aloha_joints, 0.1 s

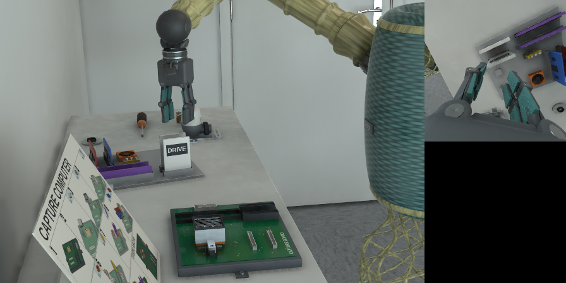R joints 129 42 57 113 -66 -75 0, 663 -155 151, 0 1 -100, 87 -50 0, 45. Torso joints 521. Camera 766 1522 626, -11 -94 -31, -99 12 -3
[2.243, 0.734, 1.003, 1.979, -1.146, -1.313, -0.001, 0.41, 0.521]

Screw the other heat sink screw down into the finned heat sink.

[2.227, 0.812, 0.975, 1.985, -1.200, -1.330, -0.164, 0.41, 0.521]
